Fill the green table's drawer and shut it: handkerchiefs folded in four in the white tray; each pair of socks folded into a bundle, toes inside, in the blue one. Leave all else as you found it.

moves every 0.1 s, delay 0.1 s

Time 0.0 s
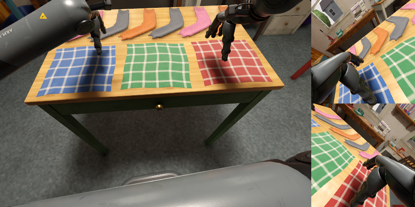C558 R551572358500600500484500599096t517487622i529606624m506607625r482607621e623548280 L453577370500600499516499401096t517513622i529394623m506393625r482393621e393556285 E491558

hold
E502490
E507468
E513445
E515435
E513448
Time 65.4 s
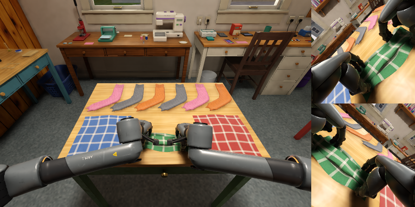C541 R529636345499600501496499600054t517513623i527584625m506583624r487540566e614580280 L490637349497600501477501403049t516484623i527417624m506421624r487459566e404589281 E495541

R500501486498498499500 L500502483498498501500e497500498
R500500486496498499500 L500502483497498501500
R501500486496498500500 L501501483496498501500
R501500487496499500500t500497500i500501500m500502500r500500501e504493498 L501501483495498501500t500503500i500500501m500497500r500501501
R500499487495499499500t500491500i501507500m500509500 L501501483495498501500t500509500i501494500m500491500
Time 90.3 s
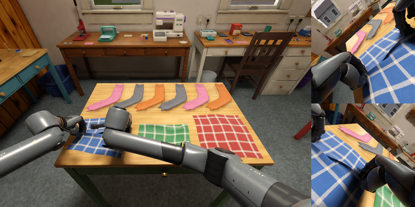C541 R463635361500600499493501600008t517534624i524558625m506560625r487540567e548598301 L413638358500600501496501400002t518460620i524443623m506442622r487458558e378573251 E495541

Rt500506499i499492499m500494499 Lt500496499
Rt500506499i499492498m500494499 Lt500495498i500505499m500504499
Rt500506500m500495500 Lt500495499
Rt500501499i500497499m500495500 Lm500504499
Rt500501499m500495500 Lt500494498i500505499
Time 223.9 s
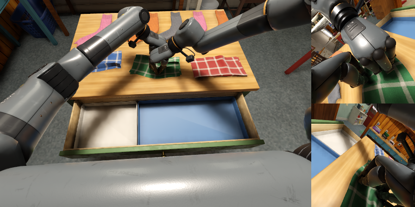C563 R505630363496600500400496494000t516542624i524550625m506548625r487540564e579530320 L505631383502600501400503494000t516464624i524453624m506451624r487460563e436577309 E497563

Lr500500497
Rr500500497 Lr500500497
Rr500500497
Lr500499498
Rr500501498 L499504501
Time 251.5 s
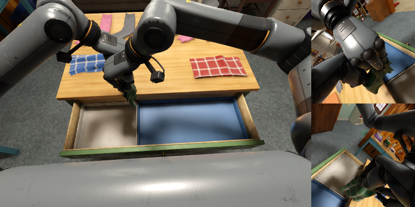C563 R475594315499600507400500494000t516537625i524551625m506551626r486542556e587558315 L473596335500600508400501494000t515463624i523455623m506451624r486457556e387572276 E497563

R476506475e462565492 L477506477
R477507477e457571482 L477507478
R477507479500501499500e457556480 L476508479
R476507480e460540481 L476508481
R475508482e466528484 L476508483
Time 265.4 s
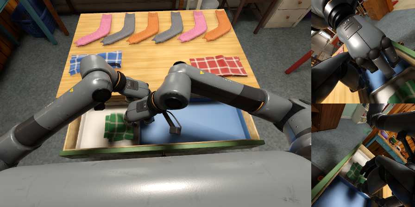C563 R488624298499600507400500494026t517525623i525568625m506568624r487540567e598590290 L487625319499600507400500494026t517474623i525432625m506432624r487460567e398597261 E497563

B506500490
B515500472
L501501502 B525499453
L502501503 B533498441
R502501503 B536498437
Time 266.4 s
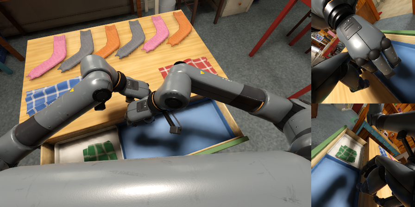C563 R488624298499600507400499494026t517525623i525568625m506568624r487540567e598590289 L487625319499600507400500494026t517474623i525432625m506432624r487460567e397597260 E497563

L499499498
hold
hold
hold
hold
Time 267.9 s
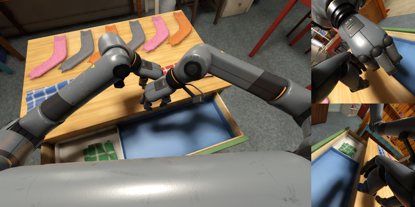C563 R503618314499600503401500484026t517525623i525568625m506568624r487540567e606582288 L500620335499600503401500485026t517474623i525432625m506432624r487460567e409597278 E497563

R524497524499495500500 L520496525498496500500
R525497525499496499500 L522497526499496500500
R525499525499497499500 L522498525500496499500
R525500525499497500500 L522499525500496499500
R524501525500497500500 L521500525
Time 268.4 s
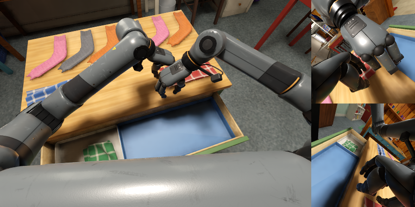C563 R516617327500600500403500477026t517525623i525568625m506568624r487540567e609578288 L511618349500600500402500478026t517474623i525432625m506432624r487460567e421595290 E497563

R524501525500498500500 L522501524501498500500
R524502525500498500500 L522502524501497500500
R524503524500498500500 L522502523501497499500
R523503523500498499500 L521502523501497499500
R521503522 L520503522
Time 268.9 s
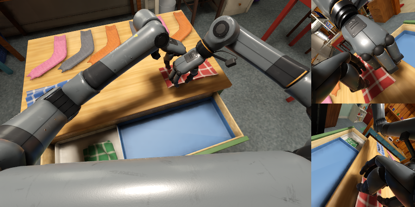C563 R530618342500600500404500472026t517525623i525568625m506568624r487540567e610576289 L524619363500600500404500473026t517474623i525432625m506432624r487460567e436589300 E497563

R520504521500498500500 L520504520501498500500
R519505520 L519505518500498500500e519487511
R517505519501499500500 L517505517500498499500e515484512
R516505517501499499500 L515504516501498499500e515487509
R514505515500499499500 L514504514501498500500e517490506
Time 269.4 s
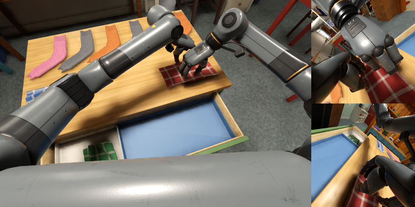C563 R540621353500600500405500470026t517525623i525568625m506568624r487540567e608575291 L534622373500600499405500470026t517474623i525432625m506432624r487460567e446582306 E497563

R512504512500499500500 L512504512
R507503507 L507502507
hold
hold
hold
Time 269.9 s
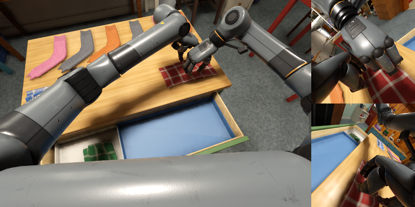C563 R543622356500600500405500469026t517525623i525568625m506568624r487540567e607575293 L537623376499600500405499469026t517474623i525432625m506432624r487460567e451580307 E497563

L500500500
hold
R500501500 L500501500
R500503499 L500503499500500499500
R500506498 L500506499
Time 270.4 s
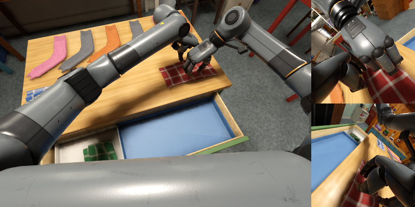C563 R543622356500600500405500469026t517525623i525568625m506568624r487540567e607575293 L537624376500600500405500469026t517474623i525432625m506432624r487460567e451580307 E497563

R500509498 L500508499501500499500
R500510498500500501500 L500510498
R500510498 L500510498500500499500
R500510498 L500510498
R500510498 L500509498500500499500
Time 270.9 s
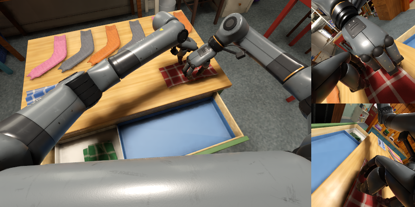C563 R543627355499600500405499469026t517525623i525568625m506568624r487540567e607577292 L537628375502600500405502469026t517474623i525432625m506432624r487460567e451582306 E497563

R500508499 L500508498501500499500
R500507499500500501500 L500507499
R500505499 L500505499500499499500
hold
hold
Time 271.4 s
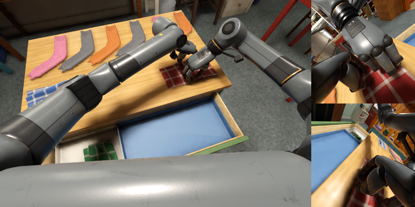C563 R543630355498600500405498469027t516525623i525568625m506568624r487540567e607578291 L538631375503600501405503468026t516474623i525432625m506432624r487460567e450584305 E497563

Rt501501500
hold
Rt501505500i500495500m500495500 Lt501496500i500505500m500504500
hold
Ri500495500m500495500 Li500505500m500504500
Rt501504500i500495500m500495500 Lt501496500i500505500m500504500
Ri500495500m500495500 Lt501496500i500505500m500504500
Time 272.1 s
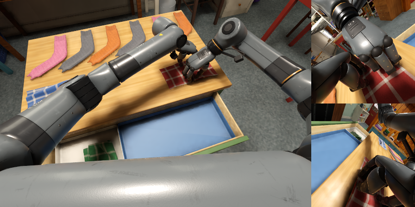C563 R543630355499600501405499469019t516527623i525563625m506563625r487540567e607578291 L538631375503600501405503468019t516472623i525437625m506436624r487460567e450584305 E497563

Rt500504500i500495500m500495500 Li500505500m500504500
Rt500504500i499494500m500495500 Lt500496500i500505500m500505500
Rt500505500i499494500m500495500 Lt500496500i500505500m500505500
Rt501505500i499494500m500495500 Lt500496500i499506500m500505500
Rt501506500i499493500m500495500 Lt501495500i499506500m500505500
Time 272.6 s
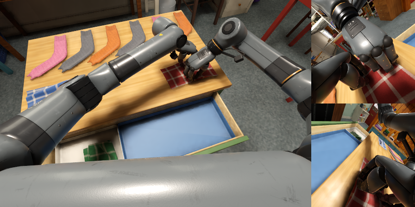C563 R543630355499600500405499469008t516531624i524556625m506555625r487540567e607578291 L538631375503600501405503468007t516467623i524445625m506443624r487460567e450584305 E497563

Rt501506500i499493499m500495500 Lt501495500i499506499m500505500
Rt501502500m500495500 Lt500495500i500506499m500505500
Rt501507499m500498499 Lt500495500m500505500
Rt502515496i499491497m500495497r500500498 L499505501t500498500i500502500m500503500
Rt503523492i499488495m500492495r500500497 Lt501489497i500505498m500504498r500500499
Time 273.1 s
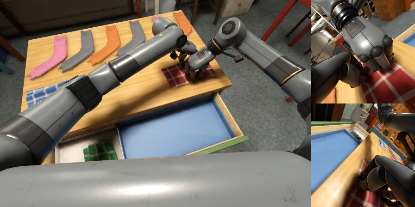C563 R543629355498600500405499469001t516532624i524551625m506549625r487540567e607578291 L538631375503600501405503468000t516465624i524450625m506449625r487460567e450584305 E497563

Rt503523492i499488495m500492496 Lt502481494i499509497m500507496r500500497
Rm500492496r500500497 L499505502t503476491i499512495m500509494
Rr500500497 Lm500509495r500500497
Lr500500497
R500505500r500500497 L498505502r500500497
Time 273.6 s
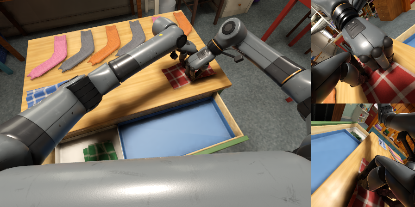C563 R543630355498600500405499469000t516536624i524549625m506548624r487540562e607578291 L538631374503600501405504468000t516463624i524452624m506453623r487460564e450584305 E497563

Lr500500497
Rr500501497 Lr500500497
hold
Rr500501498 Lr500499498
Rr500501498 Lr500499498
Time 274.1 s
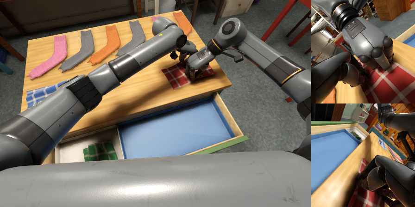C563 R543630355498600500405499469000t516536624i524549625m506548624r487541558e607578292 L538631374504600501405504468000t516463624i524452624m506453623r487459558e450584305 E497563

R500503500 L498503502
R500500500r500501499 L498500502500500501500r500499499
R500496500499500499500 L498496502
R500491500 L498492502500500501500r500498499
R501488499 L499489501500500502500
R501487499 L500487500
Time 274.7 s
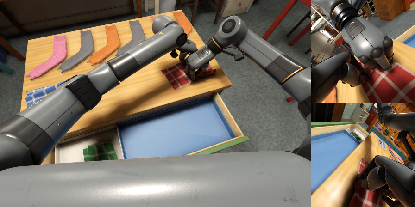C563 R543628355499600500405499469000t516537624i524549625m506548624r486543556e607577291 L537629374503600501405503468000t515461624i523453624m506453623r487458557e450584305 E497563

R500489499500500499500 L500488500500500501500
R500490499 L499490501500500501500
R500493500 L499494502
L499497501500500501500
hold
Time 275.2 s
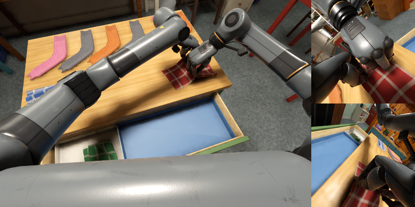C563 R543622355500600500405500469000t516537624i524549625m506548624r486543556e608575292 L538624374500600500405501468000t515461624i523453624m506453623r486457556e450581306 E497563

hold
R500500499
hold
hold
R501495499 L499494501
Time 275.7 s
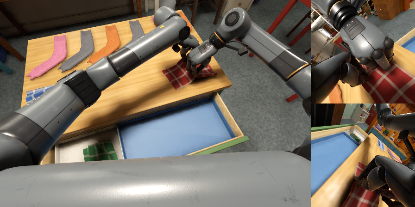C563 R543622355500600500405500469000t516537624i524549625m506548624r486543556e608575292 L538624374500600500405500468000t515461624i523453624m506453623r486457556e450581306 E497563

R500489499 L499488501
R500485499501500500500 L499485501
R500483499 L499483501
R500481499 L499481501501500500500e494488507
R500480499 L498480500e490484509
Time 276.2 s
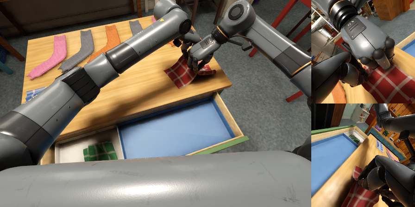C563 R543615355500600501405500469000t516537624i524549625m506548624r486543556e609572292 L538616374500600501405500468000t515461624i523453624m506453623r486457556e449578308 E497563

R500479499501500500500 L498479500e492486507
R500478499 L498478500
R499477498501500501500 L498477499501500501500
R498476497 L497476498502500501500
R496474494501500501500 L494475495502500501500
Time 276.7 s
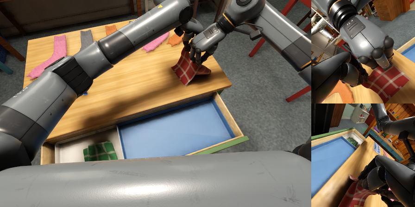C563 R542603354499600502405500469000t516537624i524549625m506548624r486543556e611568293 L537604373499600502405500468000t515461624i523453624m506453623r486457556e446573311 E497563

R493474490502500501500 L491475491502500501500
R491481488 L490480489
R490488487501500500500 L489488488502500501500
R489494486501500500500 L488495487
R488497486e502503496 L486498486
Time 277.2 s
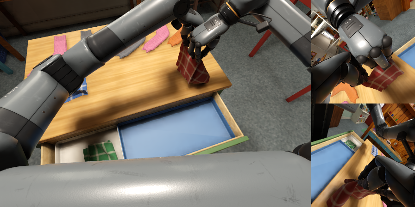C563 R538595348499600505405500469000t516537624i524549625m506548624r486543556e613565291 L532596368498600506405500468000t515461624i523453624m506453623r486457556e439573310 E497563

R486498485e500504498 L485498486
R485498484e500504498 L484499485
R484499483 L483499484
R483499483 L483499484
R483499483501500501500 L482499484
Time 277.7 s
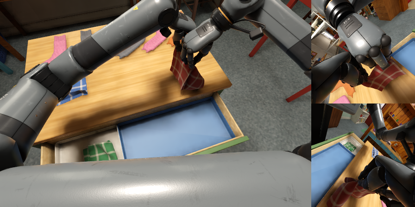C563 R531594341499600505405500469000t516537624i524549625m506548624r486543556e613567291 L525595360498600506405500468000t515461624i523453624m506453623r486457556e431576307 E497563

R483499483 L482499483
R483500483 L482500483500500501500
R482500484500500500500 L482500484
R483499485 L483500485
R484499485 L484500485500501500500
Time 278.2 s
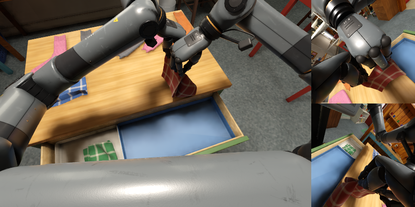C563 R521594331498600506405500469000t516537624i524549625m506548624r486543556e612568291 L515595351498600506405500468000t515461624i523453624m506453623r486457556e420580301 E497563

R486500486 L485500486
R488500488 L487500488500500501500
R493500493 L492500493
hold
hold
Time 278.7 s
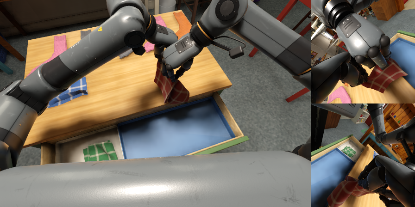C563 R516594326498600506405500469000t516537624i524549625m506548624r486543556e611568292 L510595346498600507405500468000t515461624i523453624m506453623r486457556e415582298 E497563

hold
R500499500
hold
hold
hold
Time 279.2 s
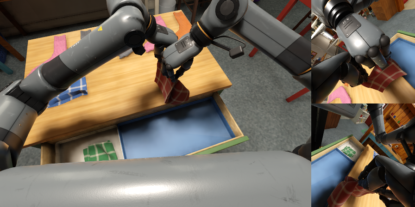C563 R516594326498600506405500469000t516537624i524549625m506548624r486543556e611569292 L510595346498600506405500468000t515461624i523453624m506453623r486457556e415582298 E497563

hold
hold
hold
hold
hold
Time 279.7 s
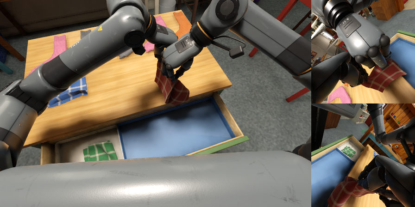C563 R516593326498600506405500469000t516537624i524549625m506548624r486543556e611569292 L510595346498600506405500468000t515461624i523453624m506453623r486457556e415582298 E497563

hold
hold
hold
hold
hold
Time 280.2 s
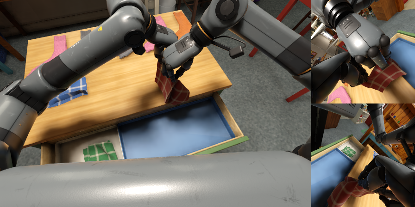C563 R516594326498600506405500469000t516537624i524549625m506548624r486543556e611569292 L510595346498600506405500468000t515461624i523453624m506453623r486457556e415582298 E497563

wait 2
B496500507
B487500522
B477499540
R497498496 L497498497 B468499550
B464499552
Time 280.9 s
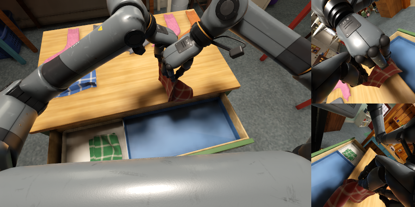C563 R516594326498600506405500469000t516537623i524549625m506548624r486543556e611569292 L510595346497600506405500468000t515461624i523453624m506453623r486457556e415582297 E497563

B465499551
B471499545
B480500531
B491500511
R502501502 L502501502
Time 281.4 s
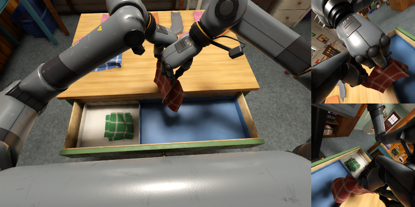C563 R516593327498600507405500469000t516537623i524549625m506548624r486543556e611569293 L510595346498600507405500468000t515461624i523453624m506453623r486457556e416582299 E497563

hold
hold
hold
hold
hold
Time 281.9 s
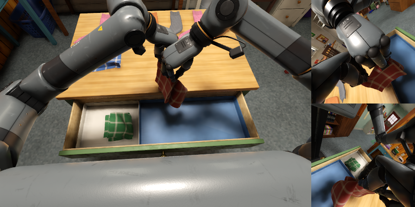C563 R516593326498600506405500469000t516537623i524549625m506548624r486543556e611569293 L510595346498600506405500468000t515461624i523453624m506453623r486457556e416582298 E497563

hold
hold
hold
hold
hold
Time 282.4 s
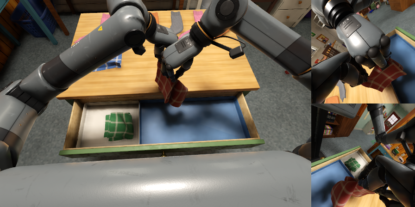C563 R516594326498600506405500469000t516537623i524549625m506548624r486543556e611569292 L510595346498600506405500468000t515461624i523453624m506453623r486457556e415582298 E497563

hold
hold
hold
hold
hold
